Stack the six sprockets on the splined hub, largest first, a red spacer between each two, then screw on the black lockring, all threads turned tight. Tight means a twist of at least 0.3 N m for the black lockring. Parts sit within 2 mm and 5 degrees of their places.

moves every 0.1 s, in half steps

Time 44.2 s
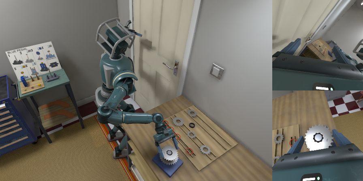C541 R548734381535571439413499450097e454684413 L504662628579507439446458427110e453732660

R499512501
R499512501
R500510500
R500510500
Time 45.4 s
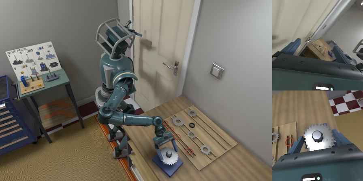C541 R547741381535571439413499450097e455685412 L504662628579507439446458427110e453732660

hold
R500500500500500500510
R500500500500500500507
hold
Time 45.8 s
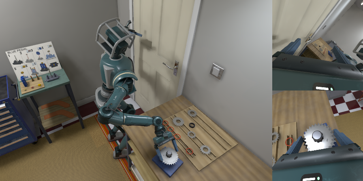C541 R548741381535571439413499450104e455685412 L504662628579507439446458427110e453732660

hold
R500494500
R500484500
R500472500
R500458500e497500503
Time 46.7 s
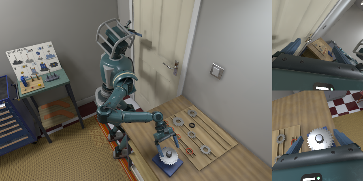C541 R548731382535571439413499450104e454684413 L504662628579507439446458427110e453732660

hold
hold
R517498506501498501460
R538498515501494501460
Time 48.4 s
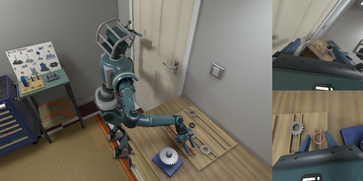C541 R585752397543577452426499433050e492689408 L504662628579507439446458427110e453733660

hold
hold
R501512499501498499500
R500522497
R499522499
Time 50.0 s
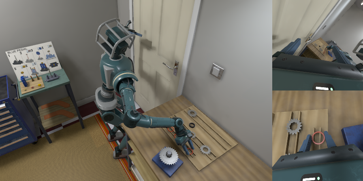C541 R585757396543577453426500432044e492689408 L504662628579507439446458427110e453732660

R497474500
R485458495
R468446486
R447440478501504499500
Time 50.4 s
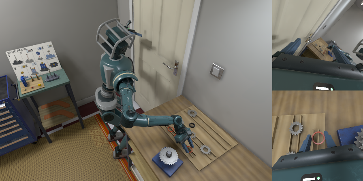C541 R582748395544577453426500432044e486687408 L504662628579507439446458427110e453732660

R433438471
R426438470500504500500e419490506
R425442468499504501500e417492510
R421456466500504500500e417492516
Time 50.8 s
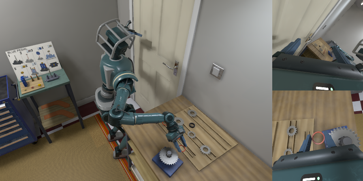C541 R566735389542576451424500435044e468685409 L504662628579507439446458427110e453733661

R418472466501506501500e420494519
R426488470
R440498476500504500500
R462504485
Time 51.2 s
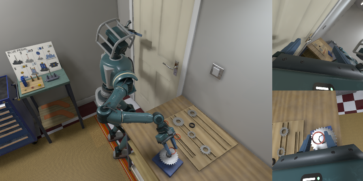C541 R550731382541577451422501437044e453684413 L504662628579507439446458427110e453733660

R482506492
hold
R499502499
hold
hold
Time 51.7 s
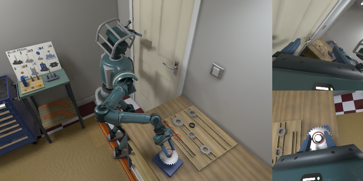C541 R548732381541577450422501437044e451683414 L504662628579507439446458427110e453733660

hold
R501508501
R501516501
R501522501499500499500
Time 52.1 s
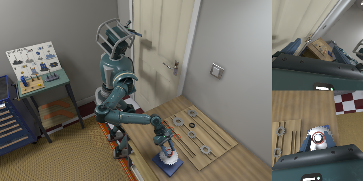C541 R548734381541577450422501437044e451684414 L504662628579507439446458427110e453732660

R500522500
R500522500
R500522500
R500518500
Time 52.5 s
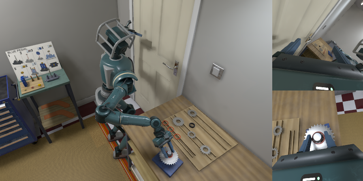C541 R548739381541576450422501437044e451684414 L504662628579507439446458427110e453732660

R500512500
R500508500
hold
hold
R500498500500500500540
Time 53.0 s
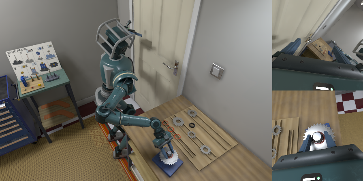C541 R548741381541576450422501437044e452685414 L504662628579507439446458427110e453732660

R500494500500500500540
R500482500500500500540
R501466504500500500536
R509456522500494503500e500498500
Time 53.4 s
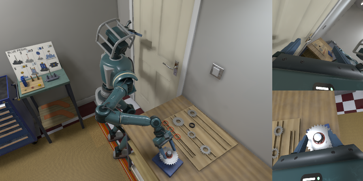C541 R548736382541576450422501437072e451684414 L504662628579507439446458427110e453732660

R519456548501488501500
R532476574501482501500
R539498594501478501500
R543516601501478501500
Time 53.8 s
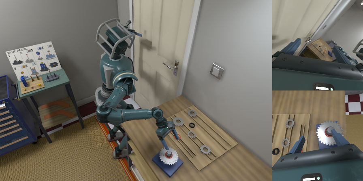C541 R554731397546577456431500428090e454683413 L504662628579507439446458427110e453732660

R542524597501478501500
R541530598501476504500
R541532598501476504500e557512483
R541530598501476501500
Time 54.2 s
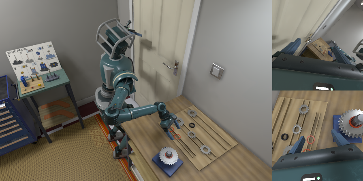C541 R563737419551578465444499417090e466685409 L504662628579507439446458427110e453732660

R539530597501478501500
R539532597503478503500
R541530598503476503500
R536530597503476503500
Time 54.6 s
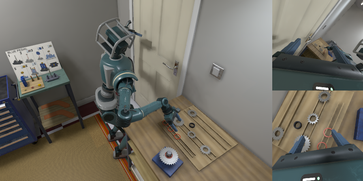C541 R572744440555580475460499409090e484686408 L504662628579507439446458427110e453733660

R536530594501478501500
R530532578501482501500
R523532558501486501500
R513524532
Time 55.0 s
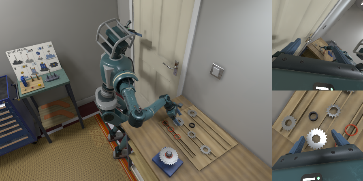C541 R579751457557581483473499404090e501689410 L504662628579507439446458427110e453732660

R504518510
R500508500500498500500
R500502500
hold
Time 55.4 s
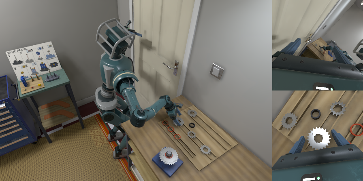C541 R579753459557581484474499403090e502690410 L504662628579507439446458427110e453732660

hold
hold
R499512501501500499500
R497522503
R499522501
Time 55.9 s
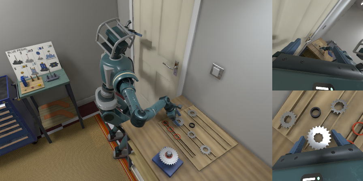C541 R579756459557581485474500403090e503690411 L504662628579507439446458427110e453732660

R500516500
R500508500
hold
hold
R500500500500500500488
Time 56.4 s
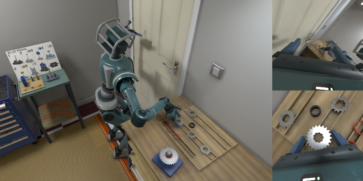C541 R579757459557581485474500403090e503690411 L504662628579507439446458427110e453732660

hold
hold
hold
hold
hold
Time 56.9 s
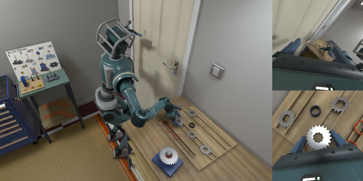C541 R579757459557580485474500403085e503690411 L504662628579507439446458427110e453732660

R500486500
R499472496
R491462476500508500500
R481456452500516500500
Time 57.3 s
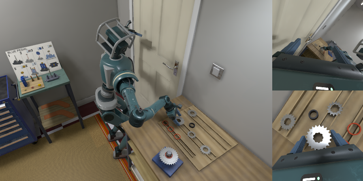C541 R577751455557581483470500405085e500689410 L504662628579507439446458427110e453733660

R472458428500522500500e430490485
R466464412500528500500e421496488
R462468405500532500500e421492493
R462468405500532500500e428488498
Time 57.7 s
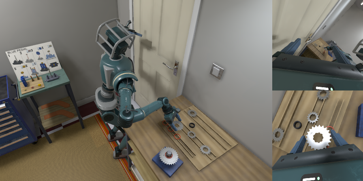C541 R570743436552581471451501413085e484687408 L504662628579507439446458427110e453732660

R461470403499530501500e428490501
R461470403500530500500e435492505
R461468403500532500500e442494507
R462466405500532500500e454496509
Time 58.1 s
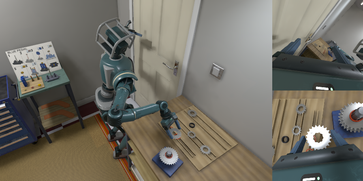C541 R561736415543581460431501427085e469685409 L504662628579507439446458427110e453732660

R461470406499530501500e456500508
R461474406497530500500
R461482403499532499500
R459492405500532500500
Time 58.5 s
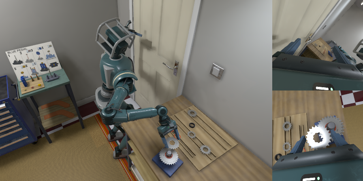C541 R552732393533581451416501445085e461685411 L504662628579507439446458427110e453733660

R464496419500526500500
R472500436499520501500
R483502461499514501500
R492504483
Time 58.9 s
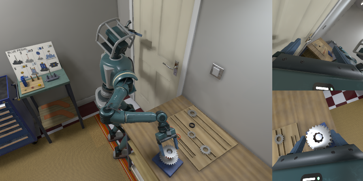C541 R547732382525581447410500457085e458684411 L504662628579507439446458427110e453733660

R497504494500502500500
hold
R500500500
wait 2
R501502501499500499500
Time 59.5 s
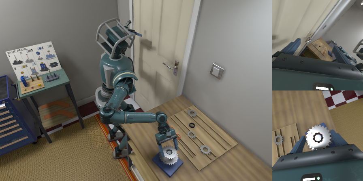C541 R547732381525581447409500458085e458684411 L504662628579507439446458427110e453732660

R501504501
R501508501500500497500
R500510500
R500510500
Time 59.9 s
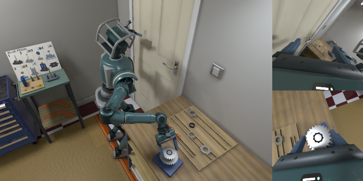C541 R547734381526580447409502458085e458684411 L504662628579507439446458427110e453732660

R500510500
R500512500e497508500
R500512500
R500510500
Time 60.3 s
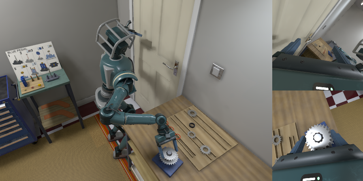C541 R547737381526580447409502458085e458685411 L504662628579507439446458427110e453733660

R500510500
R500512500
R501510501
R500510500
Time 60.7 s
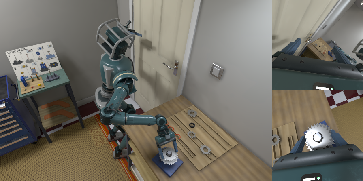C541 R548739381526580447409501458085e459685411 L504662628579507439446458427110e453732660

R500510500
R500506500
hold
hold
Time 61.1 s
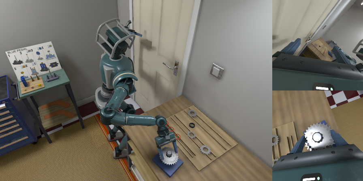C541 R548740381526580447409501458085e459685411 L504662628579507439446458427110e453732660

R500500500500500500510
R500500500500500500507
hold
hold
R500494500
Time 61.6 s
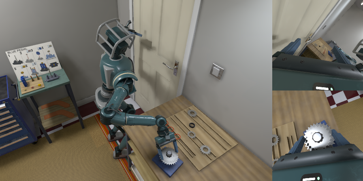C541 R548740381526580447409501458092e459685411 L504662628579507439446458427110e453733660

R500484500
R499474501
R500464500
R500464500
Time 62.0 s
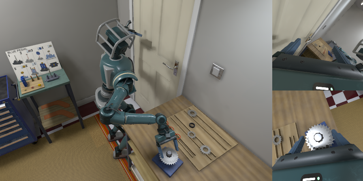C541 R548735381526580447410502457092e458684411 L504662628579507439446458427110e453733660

R499472499
R500482500
hold
hold
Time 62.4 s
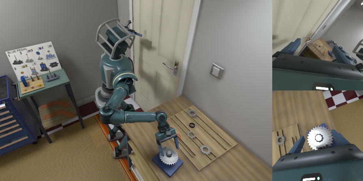C541 R547731381526580447409501458092e458684411 L504662628579507439446458427110e453733660

hold
R508500515500494500460
R517500531500488500460
R529502552500482500460e510506496
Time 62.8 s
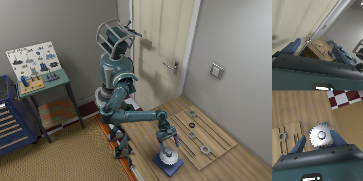C541 R550731386529580448412501452078e458684411 L504662628579507439446458427110e453733660

R539510570497476500467e519508494
R544522579497472500500e524508491
R546536583500470500500
R546544583500470500500
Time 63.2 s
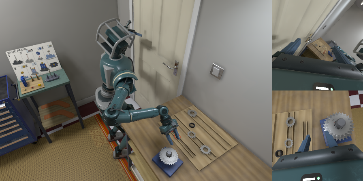C541 R560737403540580455425501434050e464685410 L504662628579507439446458427110e453732660

R544546581500470500500
R543546580500470500500
R540546577500472500500
R532544562500478500500
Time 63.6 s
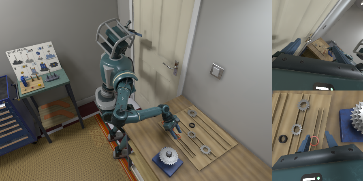C541 R569747420549580464440500420050e475686408 L504662628579507439446458427110e453733660

R522538542500484500500
R512528522
R504518507500498500500
R501508501
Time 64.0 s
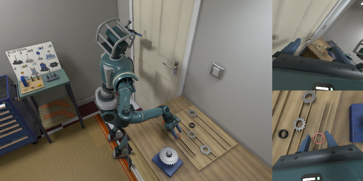C541 R571752425550580466444500417050e481686408 L504662628579507439446458427110e453732660

hold
hold
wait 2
R497512500500498500500
R497522500501498501500
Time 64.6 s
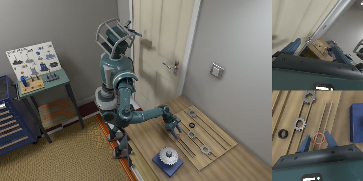C541 R571753425551579466445500417050e481686408 L504662628579507439446458427110e453732660

R497522500
R500516500
R500508500
hold
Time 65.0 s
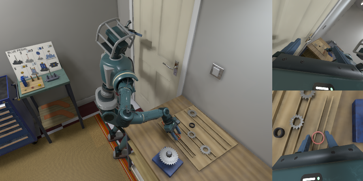C541 R571757425550580467445500417050e482686408 L504662628579507439446458427110e453732660

hold
R500500500500500500491
hold
hold
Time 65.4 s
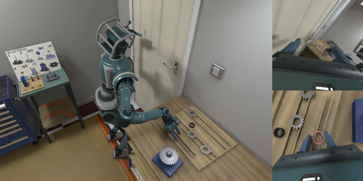C541 R571757425550580467445500416044e482686408 L504662628579507439446458427110e453732660

hold
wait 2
R500486500e492506500
R499470496
R488454475500504500500
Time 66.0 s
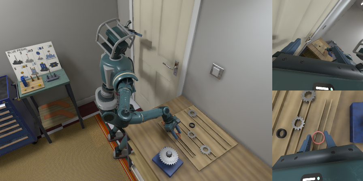C541 R570753424550580467445500417044e480687408 L504662628579507439446458427110e453733660

R477444454500506500500
R465440435500508500500
R457442420500512500500
R456444413500512500500e430494515
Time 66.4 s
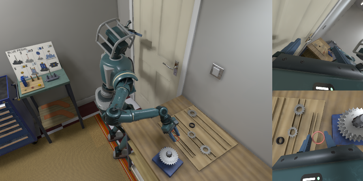C541 R562740409547580464439500421044e466684409 L504662628579507439446458427110e453732660

R456448413499512501500
R453456410499512501500
R452468408500514500500
R457484420499512499500
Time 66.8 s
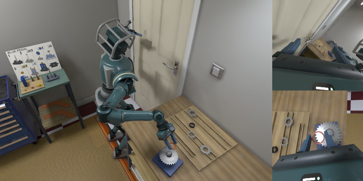C541 R552731389544580459432500427044e454682413 L504662628579507439446458427110e453732661

R465496435499508499500e474506510
R478504458500506500500
R490506480
R497504494
